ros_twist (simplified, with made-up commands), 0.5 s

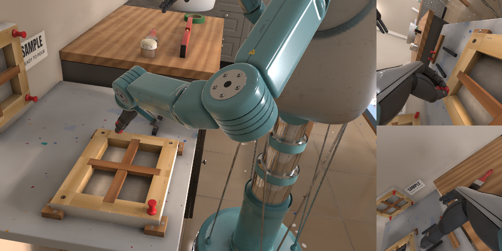R 460 -44 348, 7 87 -49, 86 -30 -41, 96, tips 15 -12 123, 21 106 124, 4 106 125. L 414 321 88, 42 12 -90, -27 96 0, 5, tips 15 -37 124, 24 -55 125, 7 -57 126. Base. Camera -25 917 579, 31 -78 -54, -90 -43 10

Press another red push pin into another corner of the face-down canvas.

right_twist: {linear: {x: 0.000, y: 0.000, z: 0.000}, angular: {x: 0.00, y: 0.00, z: 0.00}}
right_gripper: {position: 0.096}
right_thumb: {thumb_x: 0.000, thumb_y: 0.000, thumb_z: 0.000}
right_index: {index_x: 0.000, index_y: 0.000, index_z: 0.000}
right_middle: {middle_x: 0.000, middle_y: 0.000, middle_z: 0.000}
left_twist: {linear: {x: -0.023, y: 0.238, z: 0.007}, angular: {x: -0.01, y: 0.05, z: 0.08}}
left_gripper: {position: 0.000}
left_thumb: {thumb_x: 0.000, thumb_y: 0.000, thumb_z: 0.000}
left_index: {index_x: 0.000, index_y: 0.000, index_z: 0.000}
left_middle: {middle_x: 0.000, middle_y: 0.000, middle_z: 0.000}
cmd_vel: {linear: {x: 0.000, y: 0.000}, angular: {z: 0.000}}
